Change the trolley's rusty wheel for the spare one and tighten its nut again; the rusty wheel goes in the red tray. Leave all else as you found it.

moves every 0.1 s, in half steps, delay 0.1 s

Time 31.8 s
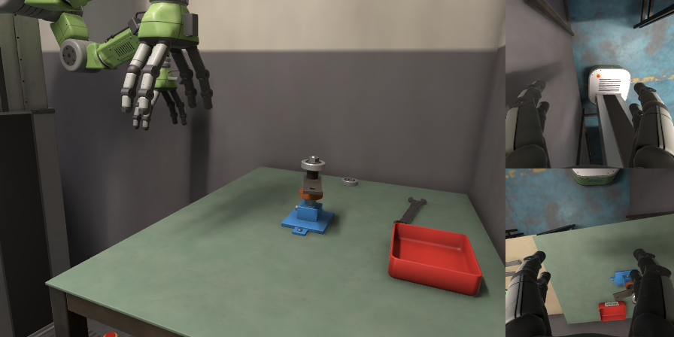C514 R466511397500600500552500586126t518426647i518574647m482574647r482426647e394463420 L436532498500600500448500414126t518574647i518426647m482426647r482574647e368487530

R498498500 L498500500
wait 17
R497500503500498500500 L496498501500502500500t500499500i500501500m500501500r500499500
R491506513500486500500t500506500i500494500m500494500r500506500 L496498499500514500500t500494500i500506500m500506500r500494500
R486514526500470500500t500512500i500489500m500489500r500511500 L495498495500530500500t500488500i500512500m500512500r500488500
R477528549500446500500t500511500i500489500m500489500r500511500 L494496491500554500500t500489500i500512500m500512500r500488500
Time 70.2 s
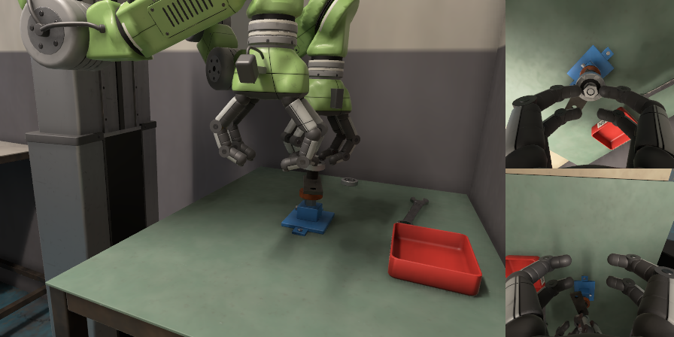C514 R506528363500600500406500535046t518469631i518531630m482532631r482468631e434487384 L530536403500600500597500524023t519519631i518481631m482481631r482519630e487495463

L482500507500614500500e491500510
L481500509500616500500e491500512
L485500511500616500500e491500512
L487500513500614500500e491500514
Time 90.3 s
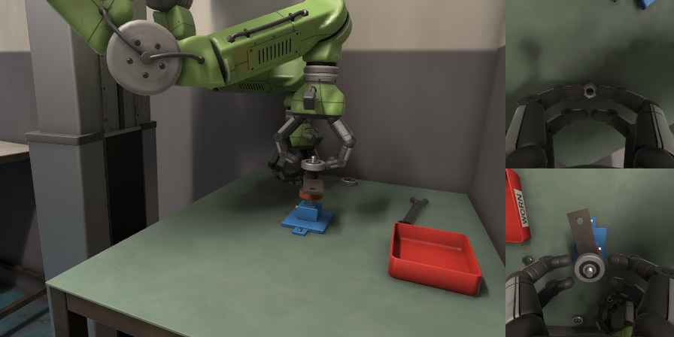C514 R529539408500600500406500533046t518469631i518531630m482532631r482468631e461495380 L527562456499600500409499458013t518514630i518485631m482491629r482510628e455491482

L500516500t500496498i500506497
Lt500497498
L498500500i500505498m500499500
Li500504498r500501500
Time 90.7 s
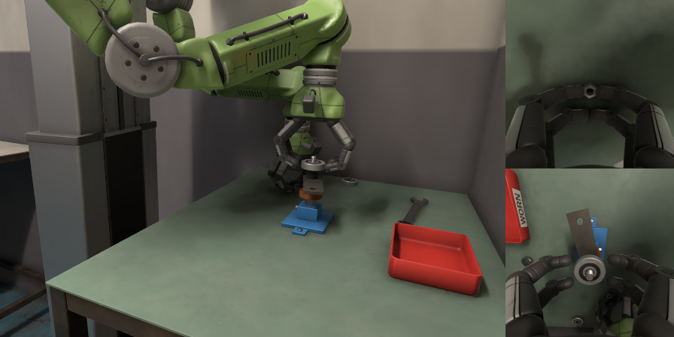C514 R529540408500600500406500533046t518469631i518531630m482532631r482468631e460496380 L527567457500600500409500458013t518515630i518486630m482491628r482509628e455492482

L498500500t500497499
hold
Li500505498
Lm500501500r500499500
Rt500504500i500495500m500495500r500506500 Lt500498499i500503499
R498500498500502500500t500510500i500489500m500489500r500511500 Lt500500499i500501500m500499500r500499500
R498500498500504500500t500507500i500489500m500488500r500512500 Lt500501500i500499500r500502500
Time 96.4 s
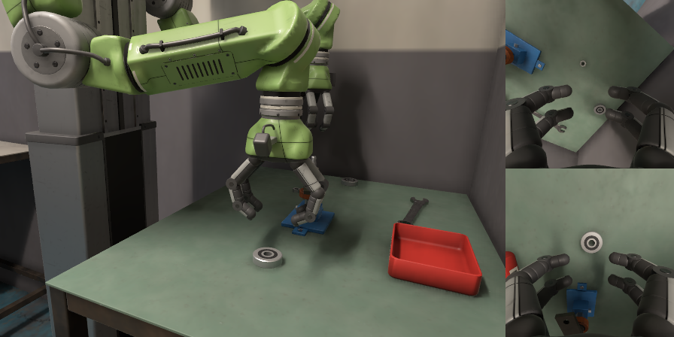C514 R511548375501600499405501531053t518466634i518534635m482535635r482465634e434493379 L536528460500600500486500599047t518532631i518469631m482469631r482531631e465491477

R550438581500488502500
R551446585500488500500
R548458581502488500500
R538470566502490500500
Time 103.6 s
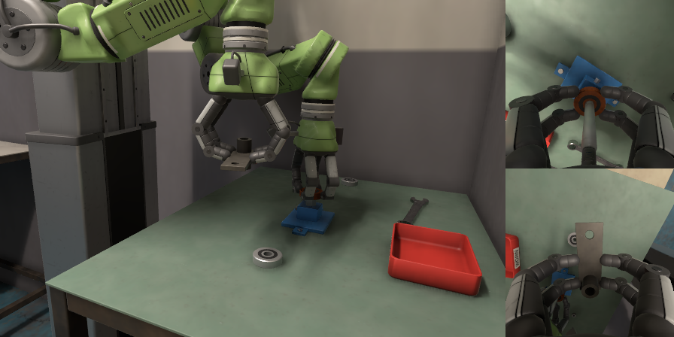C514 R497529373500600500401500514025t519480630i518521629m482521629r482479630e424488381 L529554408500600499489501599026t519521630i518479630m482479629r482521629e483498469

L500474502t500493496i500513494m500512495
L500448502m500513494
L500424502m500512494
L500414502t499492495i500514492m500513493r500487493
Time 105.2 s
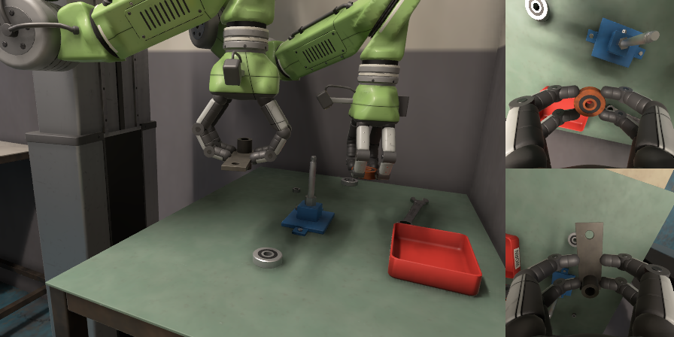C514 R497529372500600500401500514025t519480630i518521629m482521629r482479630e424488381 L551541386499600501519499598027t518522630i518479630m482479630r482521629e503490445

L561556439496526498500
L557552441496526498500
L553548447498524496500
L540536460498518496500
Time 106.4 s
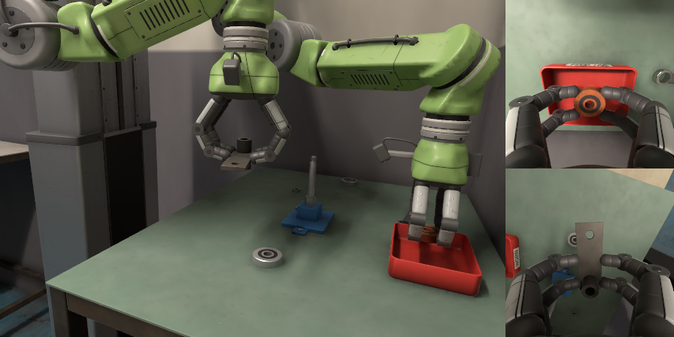C514 R497529372500600500401500514025t519480630i518521629m482521629r482479630e424488382 L567556370500600500541500591027t518522630i518479630m482479630r482521629e517485429

hold
hold
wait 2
L498496504
hold
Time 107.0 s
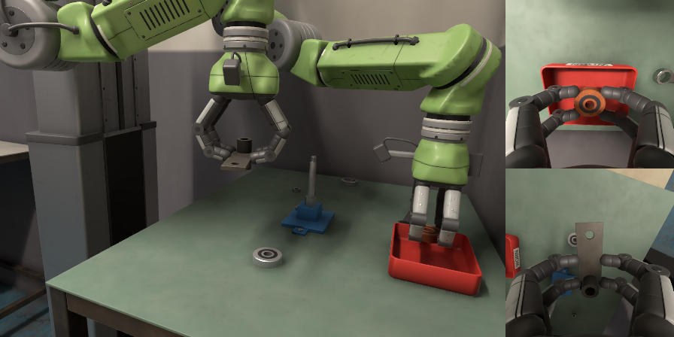C514 R497529372500600500401500514025t519480630i518521629m482521629r482479630e424488382 L567556370500600500541500591027t518522630i518479630m482479630r482521629e517485429

hold
L498498502
hold
L498502502
L498512500
L498524500502498498500
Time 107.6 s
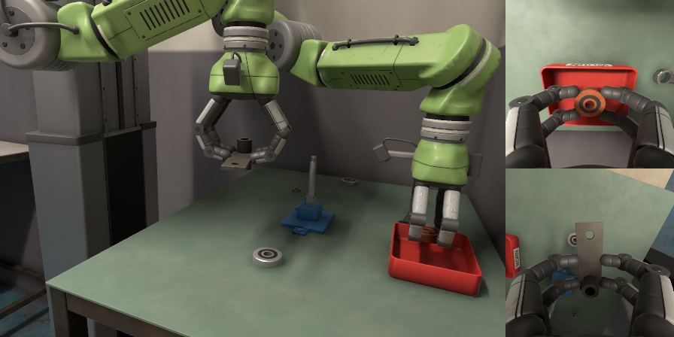C514 R497529372500600500401500514025t519480630i518521629m482521629r482479630e424488382 L567556370500600500541500591027t518522630i518479630m482479630r482521629e517485429

Ri501477488m501478488r501523488 L498538502t500493496r500490495
Ri501477488m501478488r501523488 L498540502500500500500t500492495i500512494m500512493r500488494
Ri501477488m501478488r501523488 L500528502t500491495i500514493m500514492r500486493
Ri501477488m501478488r501523488 L500514502t500490495i500515493m500515492r500485493
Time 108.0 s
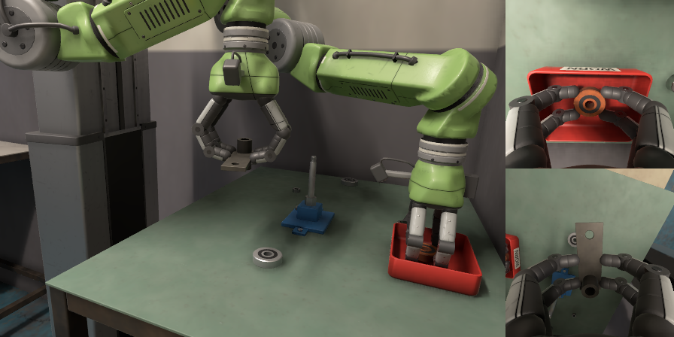C514 R497529372500600500401500514025t519480630i518521629m482521629r482479630e424488381 L567564370500600501541500591027t519521630i518479630m482479630r482521629e518485427

Ri501478488m501478488r501523488 Li500515492
Ri501478488m501478488r501523488 Lt500494496i500510495m500510495r500490495
Ri501478488m501478488r501523488 Lr500491496
Rt499514492i501478488m501478488r501523488 Li500509496
Ri501478488m501478488r501522488 Lt500497499i500505498m500505498r500495498
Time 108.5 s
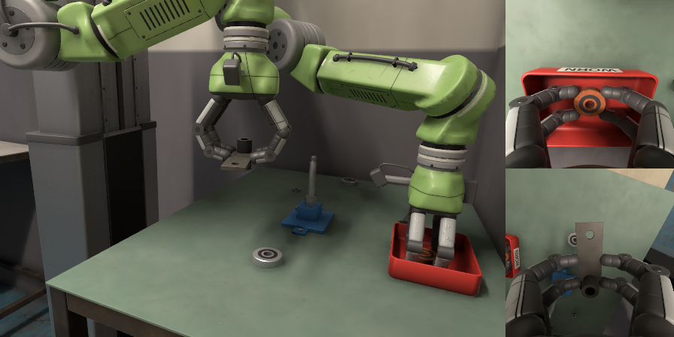C514 R497529372500600500401500514025t519480630i518521629m482521629r482479630e424488381 L567565370500600500541500591027t519521630i518479630m482479630r482521629e518485427

Ri501478488m501478488r501522488 Lt500500501i500501500m500501500r500499500
Ri501478488m501478488r501522488 Lt500501500i500499500m500499500r500501500
Ri501478487m501478487r501523487 Lt500502500i500498500m500498500r500502500
Ri501478487m501478487r501523487 Lt500503500i500497500m500497500r500503500
Ri501478487m501478487r501523487 Lt500504500i500497500m500497500r500503500
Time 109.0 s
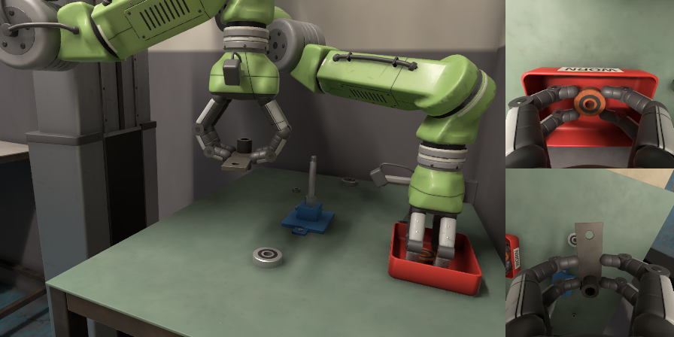C514 R497529372500600500401500514025t517480630i518521629m482521629r482480630e424488381 L567565370500600500541500591029t519523630i518477630m482478630r482522630e518485427

Ri501478487m501478487r501523487 L498492504t500509501i500491500m500491500r500509500
Ri501478487m501478487r501523487 L498476502t500510504i500490504m500489504r500510504
Ri501478487m501478487r501523487 L500460504r500509504
Ri501478487m501478487r501523487 L500450506i500495503
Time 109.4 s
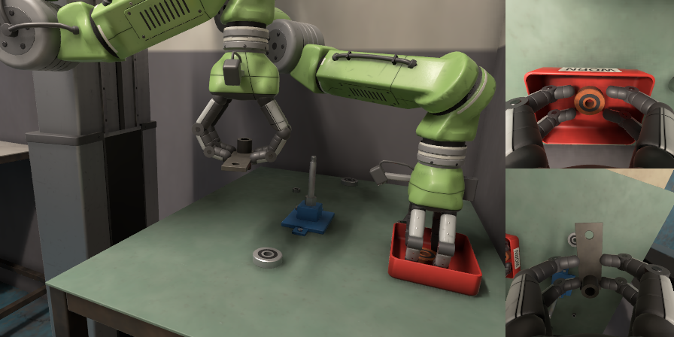C514 R497529372500600500401500514025t517480630i518521629m482521629r482480630e424488382 L567562370500600500541500591048t519532632i518469632m482469632r482531632e517485428

Ri501478487m501478487r501523487 L499456526500492500500
Ri501478487m501478487r501523487 L499470556500484500500
Ri501478487m501478487r501523487 L497486586500476500500e475540561
Ri501478487m501478487r501523487 L498498604500472500500e472544571
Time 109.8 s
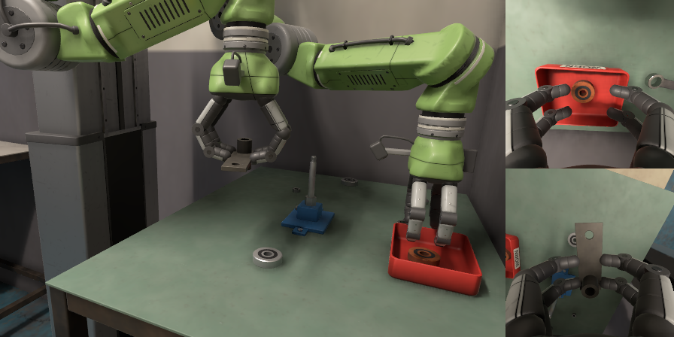C514 R497529372500600500401500514025t517480630i518521629m482521629r482480630e424488382 L567554377501600500534500594052t519534634i518466634m482466634r482534634e514489437

Ri501478487m501478487r501523487 L500504612500468502500e470540572
Ri501478487m501478487r501523487 L500506614502468502500e468532568
L498506612502468500500
L498506612502468500500
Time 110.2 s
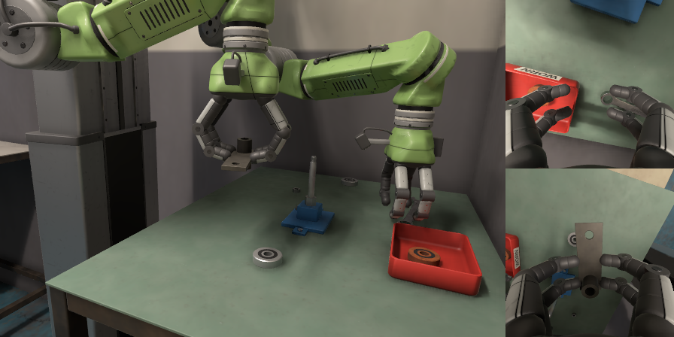C514 R497529373500600500401500514025t517480630i518521629m482521629r482480630e424488382 L567555397500600499515501599053t519534634i518466634m482466634r482534634e509496448

L500506612502468500500
L500506614502468500500
L498504612500468500500
L498504612500468500500
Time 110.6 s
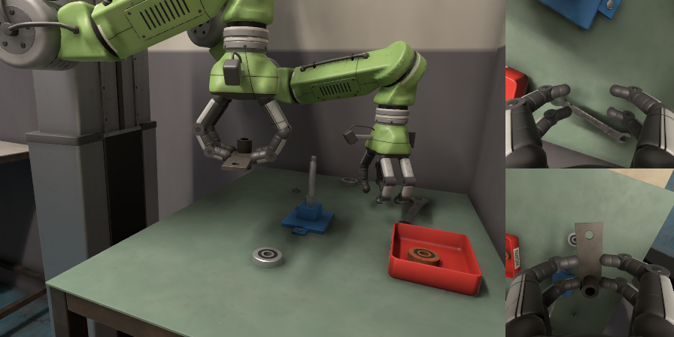C514 R497529372500600500401500514025t517480630i518521629m482521629r482480630e424488382 L567556421500600500492500600053t519534634i518466634m482466634r482534634e501499461

L500506612502468500500
L500506610502468500500
L498506610502468500500
L500504610502468500500
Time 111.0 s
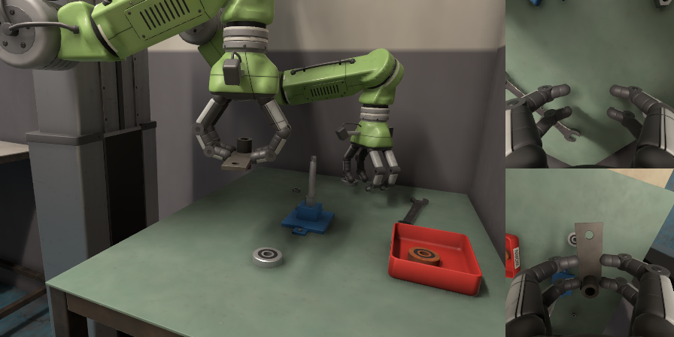C514 R497529373500600500401500514025t517480630i518521629m482521629r482480630e424488382 L567557444500600499468501595053t519534634i518466634m482466634r482534634e494501469

L500506608502468500500
L498508604502470500500
L499514586502476500500
L499518556502484500500
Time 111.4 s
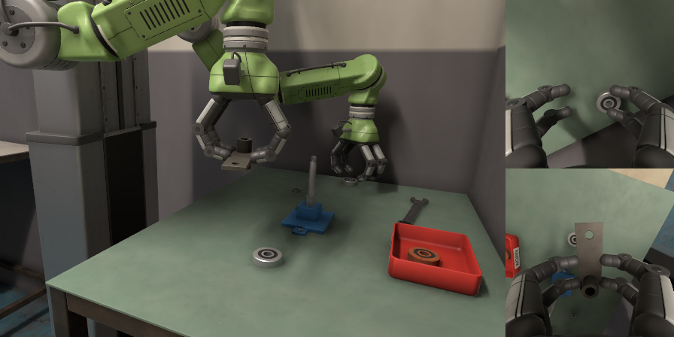C514 R497529373500600500401500514025t517480630i518521629m482521629r482480630e424488382 L567559469500600499446501584053t519534634i518466634m482466634r482534634e490502473

L498516528502492500500
L499508510
hold
hold
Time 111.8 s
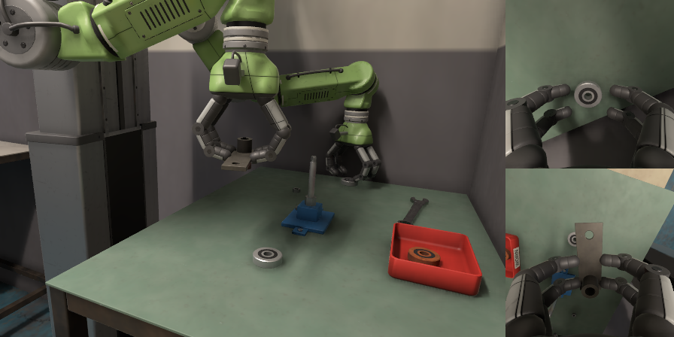C514 R497529373500600500401500514025t517480630i518521629m482521629r482480630e424488382 L567562475500600500441500581053t519534634i518466634m482466634r482534634e490502474

hold
hold
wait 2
L500500498
hold
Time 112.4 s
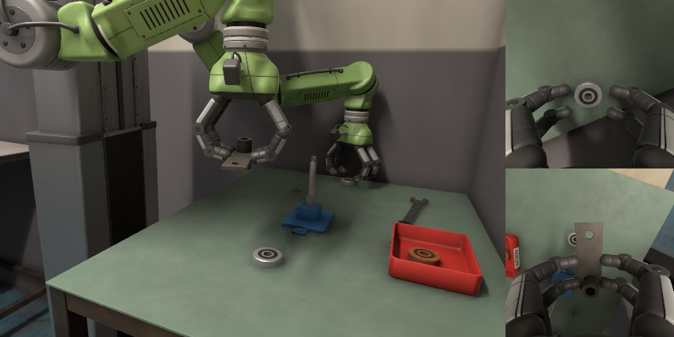C514 R497529373500600500401500514025t517480630i518521629m482521629r482480630e424488382 L567562475500600500441500581053t519534634i518466634m482466634r482534634e490502474

hold
hold
L498508498t500493497i500505497m500505497r500495497
L498516496t500488497i500511497m500511497r500489497
L498518496t500488497i500512497m500511497r500489497
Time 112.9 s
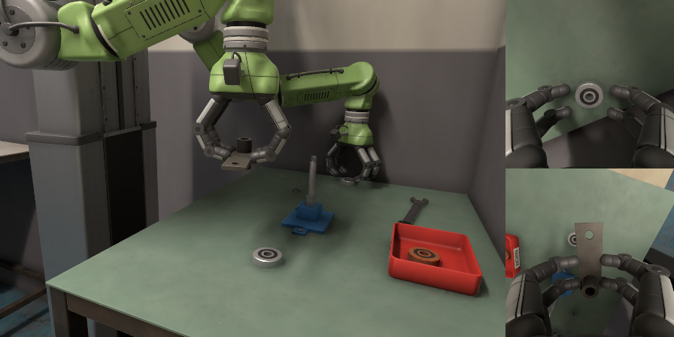C514 R497529373500600500401500514025t517480630i518521629m482521629r482480630e424488382 L567562474500600500441500581051t519533633i518466633m482467633r482533633e490502474

L500516498t500494499i500506499m500506499r500494499
L498512500t500495499i500506499m500506499r500494499
Li500504499m500504499r500496499
Lt500492497i500512495m500511495r500489495
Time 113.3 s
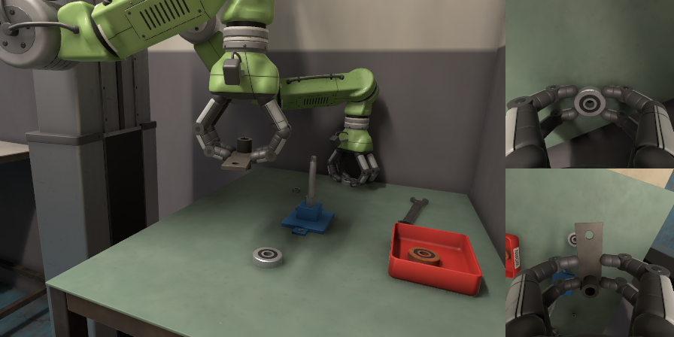C514 R497529373500600500401500514025t517480630i518521629m482521629r482480630e424488382 L567566474500600500441500581029t519522631i518477631m482477631r482523631e490503474

Lt500488493i500518490m500518490r500482490
Lt499487492i500520488m500521488r500480488
Lt499488493i500519489m500519489r500481490
Lt499489494i500517491m500518491r500483491
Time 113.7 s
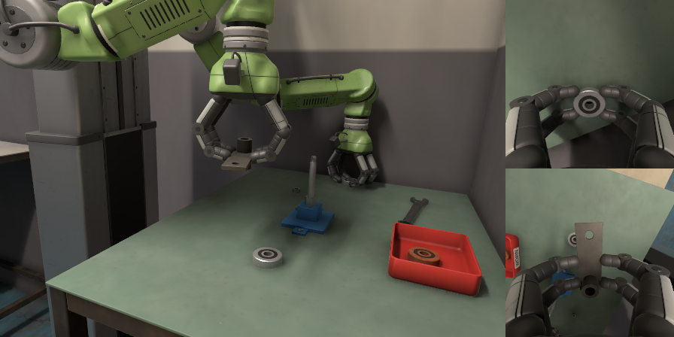C514 R497529373500600500401500514025t517480630i518521629m482521629r482480630e424488382 L567566474500600500441500581024t519519630i518479630m482478630r482522630e490503474

Lt500490494i500514492m500517491r500484492
Li500513494m500516492r500485493
L500496500t500491495i500512495m500515493r500487494
L498484498t500492495i500511495m500514493
L494468494500502500500i500510495m500513493r500488494
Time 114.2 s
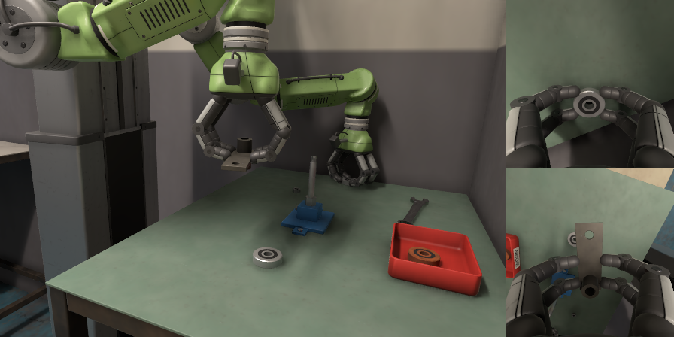C514 R497529373500600500401500514025t517480630i518521629m482521629r482480630e424488382 L567565474500600500441500581024t518520631i518480630m482477631r482522630e490503474

L482454471500506500500t500493496m500512494r500489495
L469446444500512500500i500509496
L454444423500516500500t500492495i500510495m500513493r500488494
L449446413500518500500i500512495m500515493r500487494
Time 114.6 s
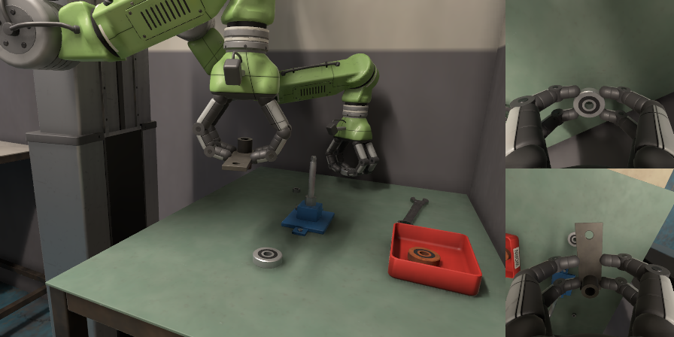C514 R497529373500600500401500514025t517480630i518521629m482521629r482480630e424488381 L561555464500600500447500585024t518520631i518479630m482477631r482522630e485500473

L447448411500520502500t500491494i500512494m500515492r500486493e474490501
L447448409498520502500
L449448409498520502500
L449450409498520502500
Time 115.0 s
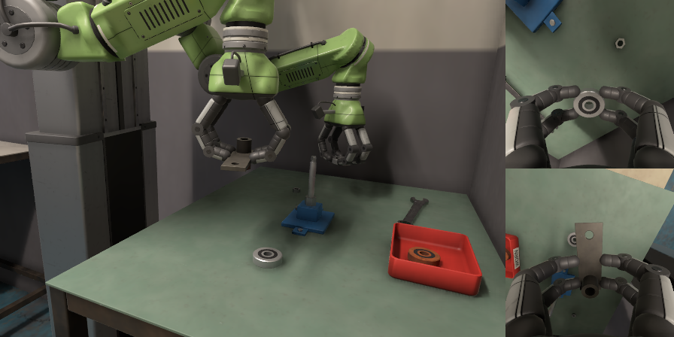C514 R497529373500600500401500514025t517480630i518521629m482521629r482480630e424488381 L552545447501600500458500591024t518520631i518479630m482477631r482522630e481498473

L447450409498520502500
L447448409498518502500
L447452411500518502500
L449460413500518502500
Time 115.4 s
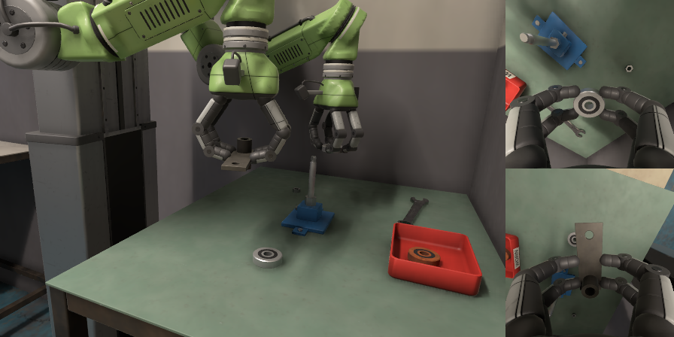C514 R497529373500600500401500514025t517480630i518521629m482521629r482480630e424488381 L541535428501600500471500596024t518520630i518479630m482477631r482522630e481493473

L451476415498518502500
L454492421498518502500
L465504442498514502500
L478510465
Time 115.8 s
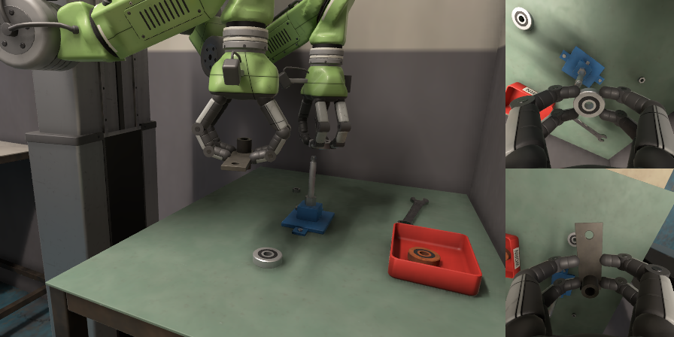C514 R497529373500600500401500514025t517480630i518521629m482521629r482480630e424488381 L532531411500600501484499599024t518520630i518479630m482477631r482522630e483488469

L489510481498504500500
L494506492i499511495m499515492r499487494
hold
L498500500
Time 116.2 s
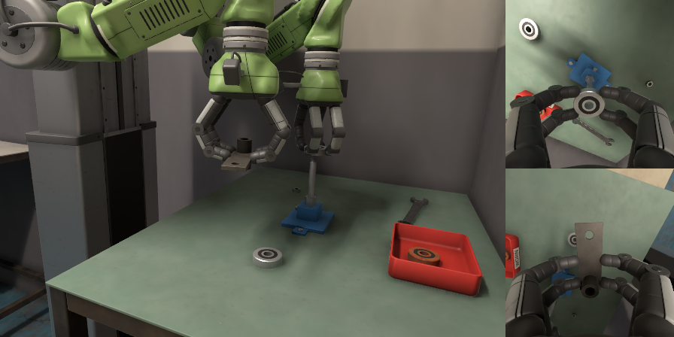C514 R497529372500600500401500514025t517480630i518521629m482521629r482480630e424488382 L530533408500600500486500599024t518520630i518479630m482477631r482522630e484489467

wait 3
L500500502
L498506502
L496510504
L496510504
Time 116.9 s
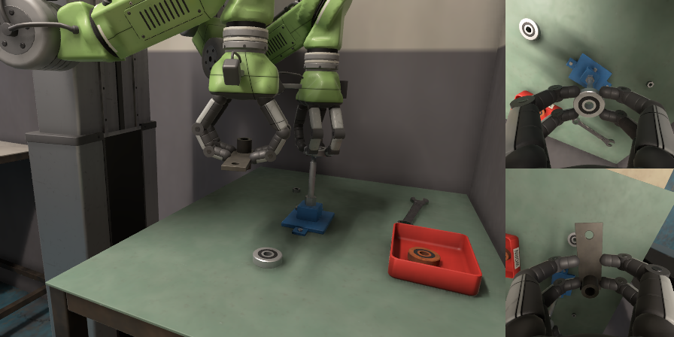C514 R497529372500600500401500514025t517480630i518521629m482521629r482480630e424488382 L529533408500600500486500599024t518520630i518479630m482477631r482522630e484490467

L498510502502500502500
L498510502
Rm499478489 L500510502500500500500
L500510502
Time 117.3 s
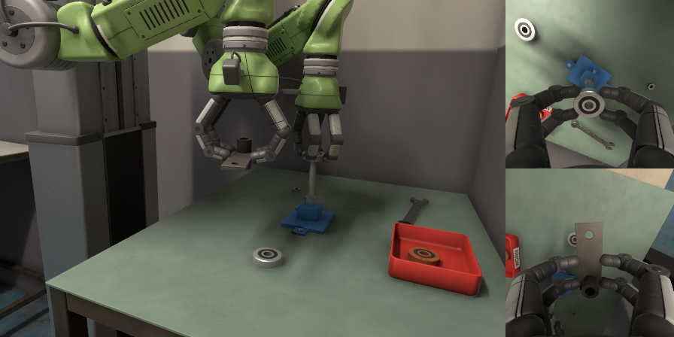C514 R497529373500600500401500514025t517480630i518521629m482521629r482480630e424488382 L529536408499600501486499599024t518520630i518479630m482477631r482522630e484490467

L498510500
L498510502
hold
hold
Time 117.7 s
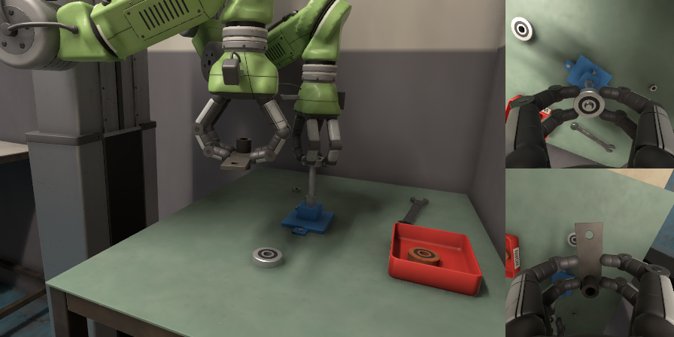C514 R497529373500600500401500514025t517480630i518521629m482521630r482480630e424488382 L529538408500600500486500599024t518520630i518479630m482477631r482522630e484492468

Li499511496m499515492r499487494
Li499511496m499516492r499487494
L500506502i499511496m499516492r499487494
Rt501514492i499478488m499478488r499523487 L500518500i499511496m499515492r499487494
L500532500i499511495m499515491r499487494
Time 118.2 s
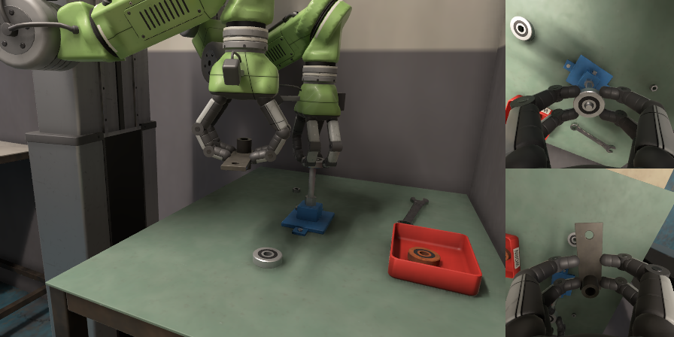C514 R497529373500600500401500514025t518480630i518521629m482521630r482480630e424488382 L529539408500600500486500599024t518520630i518479630m482477631r482522630e484492468

L500544502i499511495m499515491r499487494
L500548502i499511495m499515491r499487494
L500548502i499511495m499516491r499487494
L500538500i499511495m499516491r499487494
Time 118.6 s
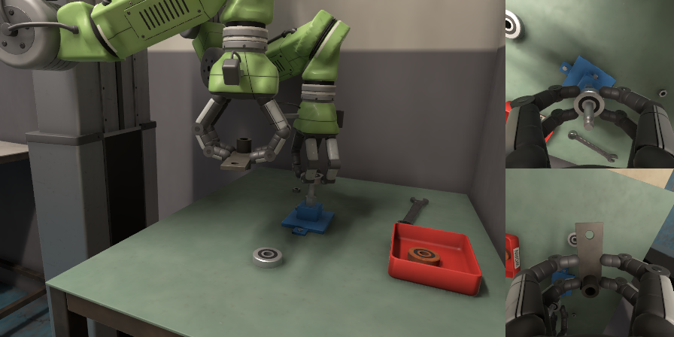C514 R497529373500600500401500514025t519480630i518521629m482521630r482480630e424488382 L529547408499600501486499599024t518520630i518479630m482477630r482522630e483495468

Ri499478488m499479488r499522487 L500526502i499511495m499516491r499486494
L500514502i499511495m499516491r499486494
Li499511495m499516491r499486494
Li498511495m499516491r499486494
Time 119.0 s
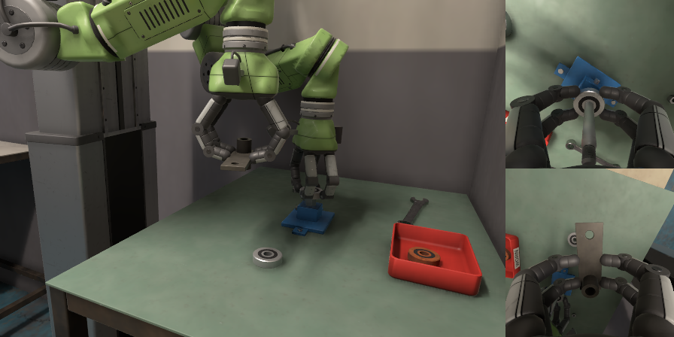C514 R497529372500600500401500514025t519480630i518521629m482521630r482480630e424488382 L529553408500600500486500599024t518520630i518479630m482477630r482522630e483497469

Li498511496m499516491r498486494
Li499510496m499515492r499488494
Lt500496498i499505499m499507497r499494498
Lt500501500i500500501m500500501r500500501
Li500499500m500499500r500501500
Lt500502500i500498500m500498500r500502500
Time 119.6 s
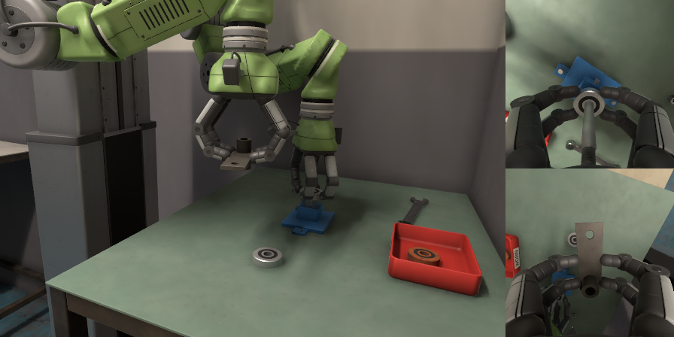C514 R497529372500600500401500514025t519480630i518521629m482521630r482480630e424488382 L529554408500600500486500599025t518520630i518479631m482477631r482522631e483497469

Lt500503500i500497500m500497500r500503500
Lt500505500i500496500m500495500r500504500
Lt500509500i500490500m500493500r500507500
Li500492500m500495500
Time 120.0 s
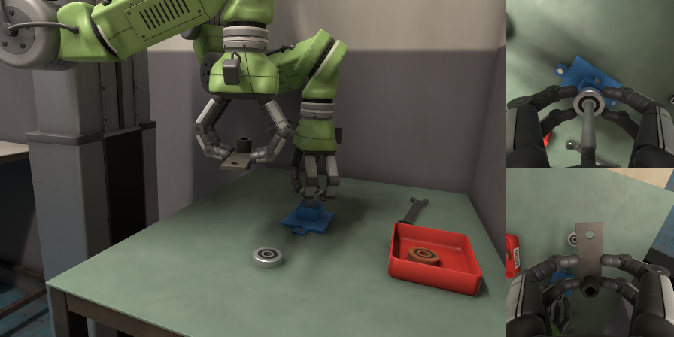C514 R497529373500600500401500514025t519480630i518521629m482521630r482480630e424488382 L529554408500600500486500599032t518524630i518476631m482473631r482526631e483497469

hold
hold
hold
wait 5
L498488500
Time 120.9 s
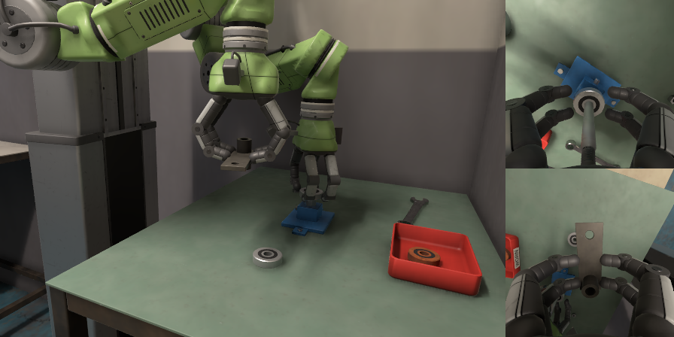C514 R497529373500600500401500514025t519480630i518521629m482521630r482480630e424488382 L529554408500600500486500599046t518531630i518469631m482469631r482531631e483497469

L498472500
L500444504500498500500
L500416508500494500500
R504498506 L499408516500482500500
